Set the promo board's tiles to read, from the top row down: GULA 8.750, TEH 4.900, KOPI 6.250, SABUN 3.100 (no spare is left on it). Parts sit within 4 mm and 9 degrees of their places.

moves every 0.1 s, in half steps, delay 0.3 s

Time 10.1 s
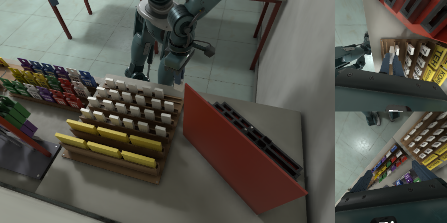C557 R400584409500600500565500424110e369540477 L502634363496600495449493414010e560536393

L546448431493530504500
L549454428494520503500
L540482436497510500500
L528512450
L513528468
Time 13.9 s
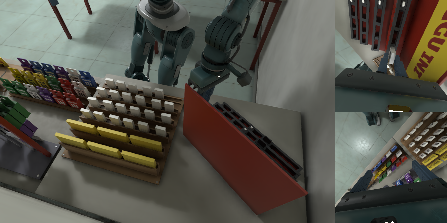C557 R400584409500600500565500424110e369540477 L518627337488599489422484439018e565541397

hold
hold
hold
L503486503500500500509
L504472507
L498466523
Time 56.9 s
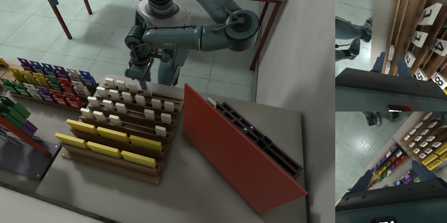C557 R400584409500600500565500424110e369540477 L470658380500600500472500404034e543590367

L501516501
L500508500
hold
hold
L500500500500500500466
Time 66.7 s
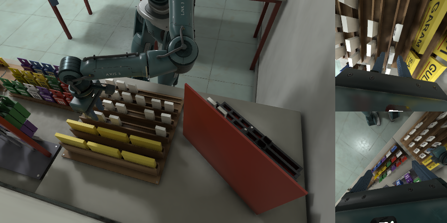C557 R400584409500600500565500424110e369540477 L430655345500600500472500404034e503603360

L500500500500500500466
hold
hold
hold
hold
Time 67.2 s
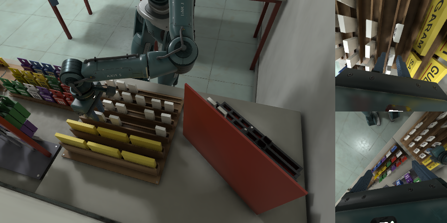C557 R400584409500600500565500424110e369540477 L430656345500600500472500404026e503604360

hold
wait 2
L500486500
L500468500
L507438501
L520416502
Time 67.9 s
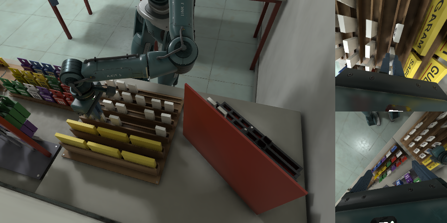C557 R400584409500600500565500424110e369540477 L430656345500600500472500404010e503604360

L543410504
L564414508501502499500
L584428510501506499500
L595440513500510500500
L602452514500514500500
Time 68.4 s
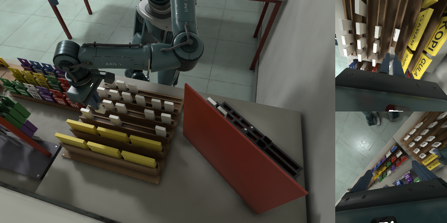C557 R400584409500600500565500424110e369540477 L434640345499600500472499404010e508598358

L605462514501518499500
L611470513503520500500
L611476513503522500500
L612478515501524499500
L612480515501526499500
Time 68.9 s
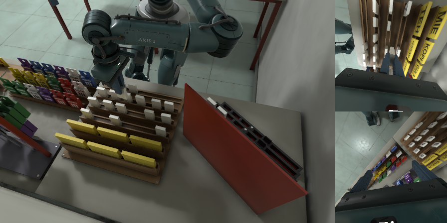C557 R400584409500600500565500424110e369541477 L459625348500600499462499407010e532586360

L611484513500526500500e583394589
L612484512500526500500e574412600
L613482508500524500500
L615482501500524500500
L611482487501524499500
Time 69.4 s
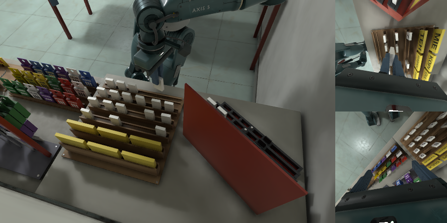C557 R400584409500600500565500424110e369541477 L488620352500600500443500418010e559561378

L607482474501522499500
L598482452500518500500
L588486432500514500500
L577500421500512497500
L568520419500508497500
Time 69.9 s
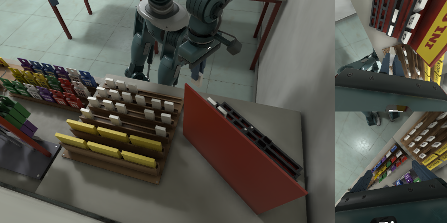C557 R400584409500600500565500424110e369541477 L517615351500600500427500432010e570548402

L556550426
L545574441
L527584462
L514580480
L504560493
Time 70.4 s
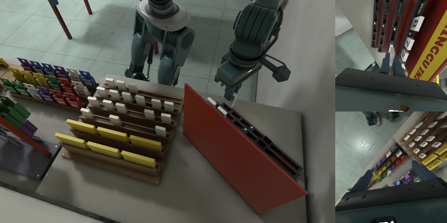C557 R400584409500600499565500424110e369541477 L537618332499600501421500439010e569551398

L501538499
L499518501
hold
hold
hold
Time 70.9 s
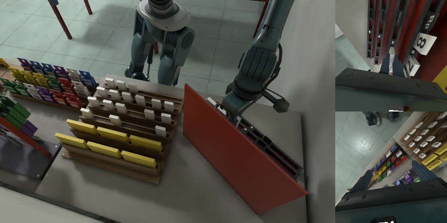C557 R400584409500600499565500424110e369541477 L541635326500600500421500439010e567555392

hold
L499502499
L500506497
L500510497
L500512500
L500512500
L500512500
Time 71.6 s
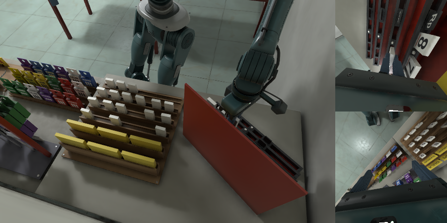C557 R400584409500600500565500424110e369541477 L541637326500600500421500439010e567555391

L500512500
L499512501
hold
L500502500500500500517
hold
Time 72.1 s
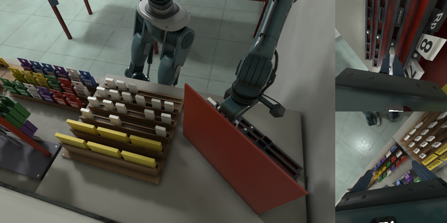C557 R400584409500600500565500424110e369541477 L541640326500600500421500439010e567556390

hold
hold
hold
hold
hold
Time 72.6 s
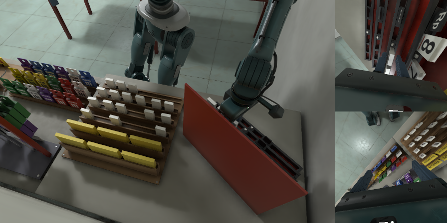C557 R400584409500600500565500424110e369541477 L541641326500600500421500439027e567556390

L500486500
L497468503
L486452520
L473446543500500500507
L460452569500496500500
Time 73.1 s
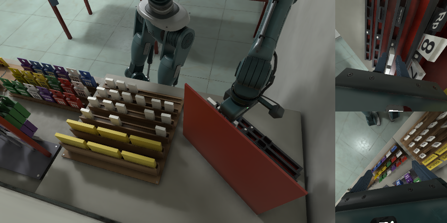C557 R400584409500600500565500424110e369541477 L541640326500600501421500439027e567556390

L448466588500490500500e517474552
L436476594500484500500
L428482586501476501500
L413484566501470501500
L398484544501466501500
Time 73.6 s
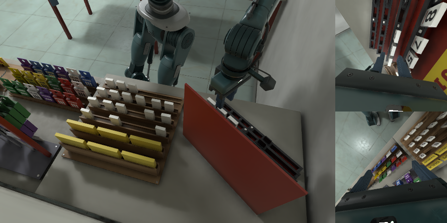C557 R400584409500600500565500424110e369541477 L533628339501600500423500436034e570550400

L387484521500464500500
L385486499500462500500
L385492485501464501500
L389504475501466501500
L397530475500470500500
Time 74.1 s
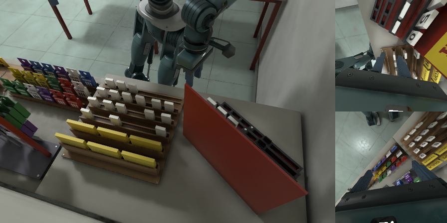C557 R400584409500600500565500424110e369541477 L510623354501600499443500418034e568549397

L409556477499476501500
L430582484499486501500
L453598489500492500500
L473600494
L487586496499500501500
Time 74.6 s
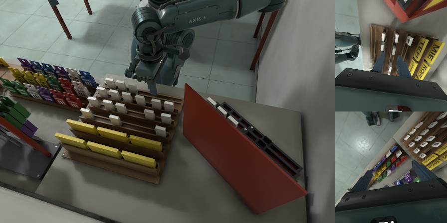C557 R400584409500600500565500424110e369541477 L482628349500600500468500405034e553569372

L497562500
L499538501
L500518500
L500504500
hold
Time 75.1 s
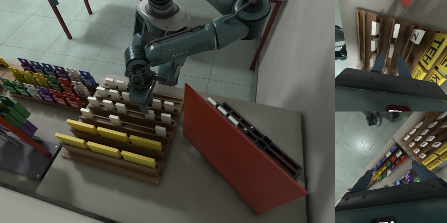C557 R400584409500600500565500424110e369541477 L474650347500600500471500404034e546581367

hold
hold
L499508499
L497516500
L499524501
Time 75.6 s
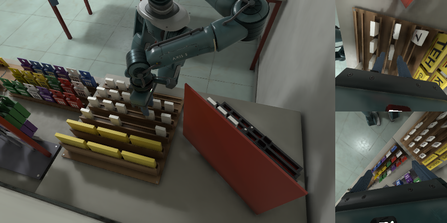C557 R400584409500600500565500424110e369541477 L474653347500600500471500404034e545581367

L500526500
L500522500
L500514500
hold
hold
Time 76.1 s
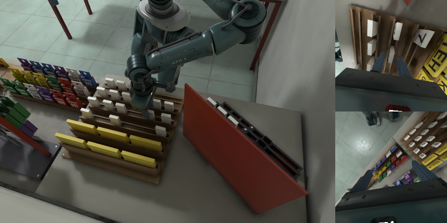C557 R400584409500600500565500424110e369541477 L474658347500600500471500404034e544583367

L500500500500500500466
hold
hold
hold
hold
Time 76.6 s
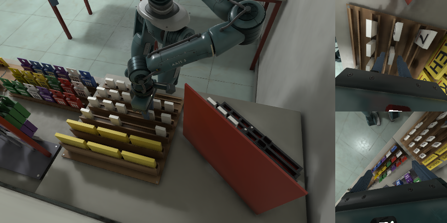C557 R400584409500600500565500424110e369541477 L474659347500600500471499404029e544584366

hold
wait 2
L500488500
L500470500
L501442501
L507420501
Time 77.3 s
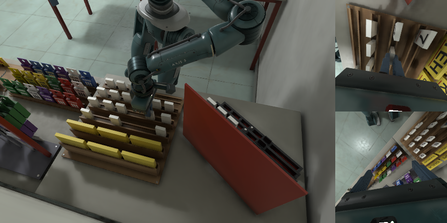C557 R400584409500600500565500424110e369541477 L474659347500600500471500404010e544584366

L517404502500502500500
L531400505500504500500
L550408508501510499500
L567420513501514499500e552424549
L584440516500520500500e559418569
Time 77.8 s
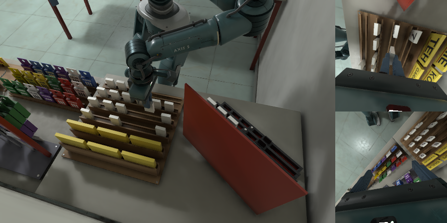C557 R400584409500600500565500424110e369541477 L476643348500600499471499404010e548577368

L597458517501524501500
L604474515501528501500
L605482508500530500500
L606486492500530500500
L604486474501530499500
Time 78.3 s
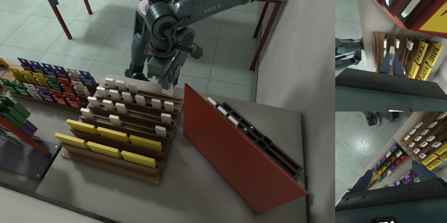C557 R400584409500600500565500424110e369541477 L495624351500600499457499410010e562556383

L596488453501530499500
L589488438499530499500
L580490427499528499500
L574492418499524499500
L568500413500518500500
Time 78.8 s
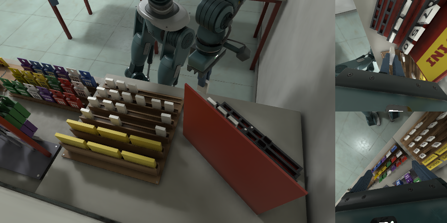C557 R400584409500600499565500424110e369541477 L522620347499600500434500425010e570546402

L565512413499512499500
L561532420499508499500
L554552430
L537566452
L520568472
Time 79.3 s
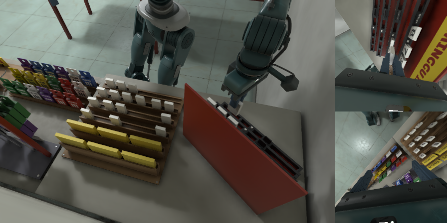C557 R400584409500600499565500424110e369541477 L541619326499600500422499438010e568551395

L508554488
L501534496
L499516501
hold
L500500500
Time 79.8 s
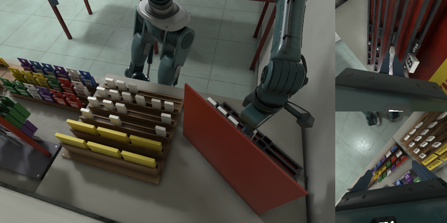C557 R400584409500600499565500424110e369541477 L550634315499600500421499439010e564558386

hold
hold
hold
L499500501
L499504501
L499508501
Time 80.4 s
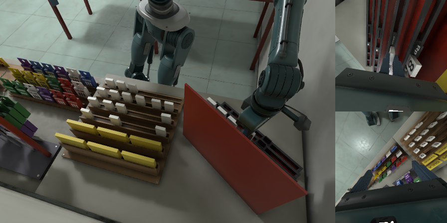C557 R400584409500600500565500424110e369541477 L550636315499600500421499439010e564558386

L499510501
L500512500
L500512500
L500512500
L499512501
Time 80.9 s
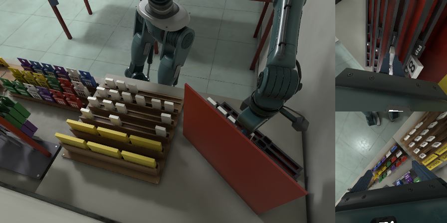C557 R400584409500600500565500424110e369541477 L550638315499600500421499439010e564559385

L499510501
hold
L499502501501500499517
hold
hold
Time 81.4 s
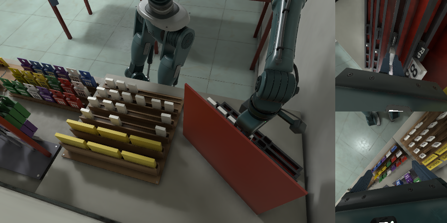C557 R400584409500600500565500424110e369541477 L550640315500600499421499439010e564559385

hold
hold
hold
hold
hold
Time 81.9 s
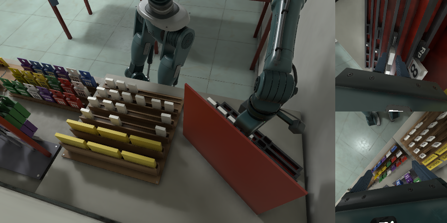C557 R400584409500600500565500424110e369541477 L549640315500600500421500439027e563559384

L501486499
L499472501
L492452512
L482442527500500500507
L468452552
L453470574501498501500
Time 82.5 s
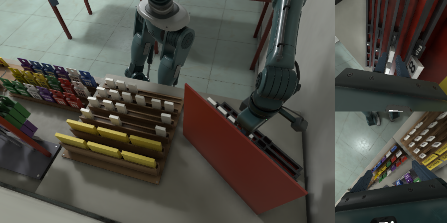C557 R400584409500600500565500424110e369541477 L549637316500600500421500439027e564559385

L445490588501492501500
L441504592501488501500e517474549
L441516592501484501500e514482541
L441522590501480501500
L436524585500476500500
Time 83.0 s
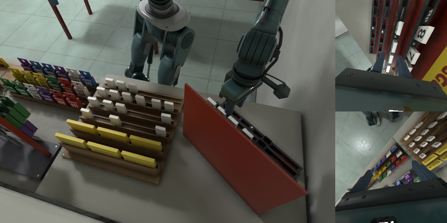C557 R400584409500600500565500424110e369541477 L539628333500600499423500437034e568550396

L428524580500474500500
L420522570501472501500
L413524564501470501500
L410526555503470500500
L404524550503472500500
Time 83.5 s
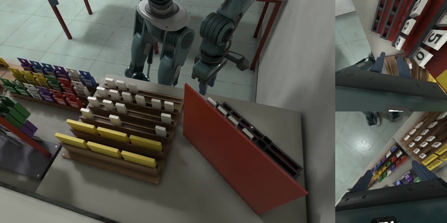C557 R400584409500600500565500424110e369540477 L521633355500600499437500422034e570545403

L402524543500472500500
L402524540500474500500
L401524539500476500500
L401526539500480500500
L401528536500486500500
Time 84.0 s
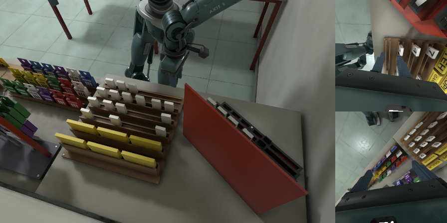C557 R400584409500600500565500424110e369540477 L497640368500600500458500409034e564553388

L402530537500490500500
L402534537
L406538536e401590459
L420542529
L437540523
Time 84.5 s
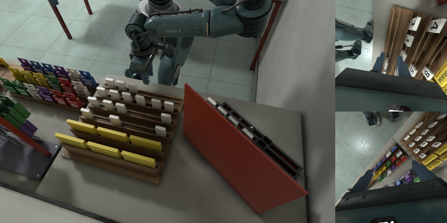C557 R400584409500600500565500424110e369540477 L471647378501600500471500404034e546578367

L464536515
L485526508
L497514503
hold
hold
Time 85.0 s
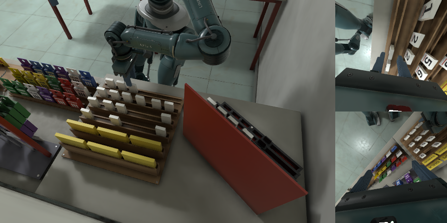C557 R400584409500600500565500424110e369540477 L454657384501600500472500404034e526597361

hold
L499508499
L499516499
L499524501
L499528501
L500524500
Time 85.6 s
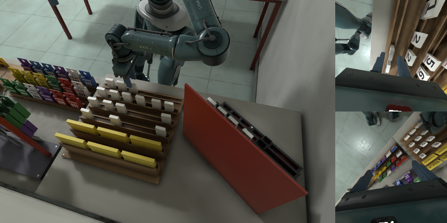C557 R400584409500600500565500424110e369540477 L454659384500600500472500404034e525598361

L500516500
hold
hold
L500500500500500500466
hold
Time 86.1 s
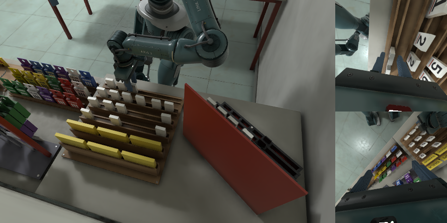C557 R400584409500600500565500424110e369540477 L454665385500600500472500404034e525600362

hold
hold
hold
hold
hold
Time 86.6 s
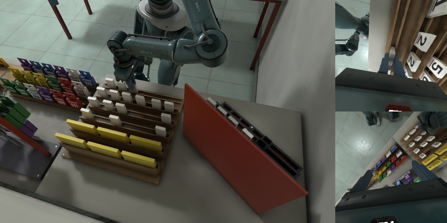C557 R400584409500600500565500424110e369540477 L454665385500600500472500404011e525600362

hold
L500484500
L506468497
L528454488
L555446480
L578444469500504500500
L591448465500510500500
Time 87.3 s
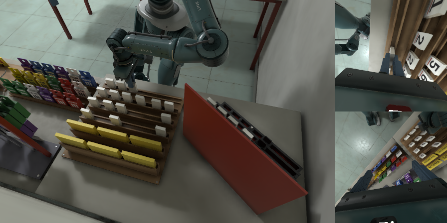C557 R400584409500600500565500424110e369540477 L454662384500600500472500404010e526599362

L598454463501518501500
L599454461500524500500
L601456460500530500500
L601458460500534500500e571400585
L602458461500536500500
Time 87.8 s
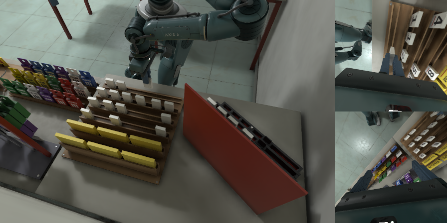C557 R400584409500600500565500424110e369540477 L475648377500600500465500406010e548577368

L601458460500536500500
L602462459501536499500
L603466460501534499500
L606474460499530499500
L606488460499524499500e519486559
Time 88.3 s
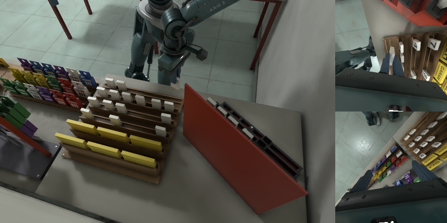C557 R400584409500600500565500424110e369541477 L501637366499600500439500421010e565551390

L601514460500516500500e514500535
L589538466500508500500
L564560475
L536570488499502499500
L515560495
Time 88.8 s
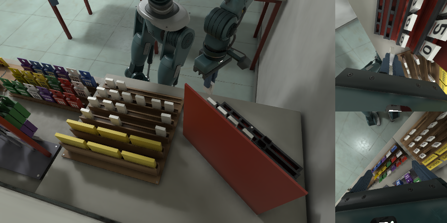C557 R400584409500600499565500424110e369541477 L528633356500600500422500437010e571544407

L504538498
L500516500
hold
hold
hold
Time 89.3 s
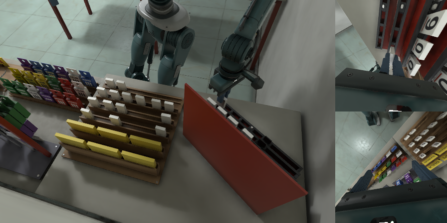C557 R400584409500600500565500424110e369541477 L538647352500600500421500439010e570547403

L499502499
L497508497
L497512497
L499512499
L500512500
L500512500
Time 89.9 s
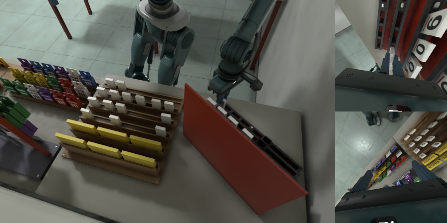C557 R400584409500600500565500424110e369541477 L538649352500600500421500439010e570548402

L499512501
L500512500
L501510501
hold
L500504500501500499517
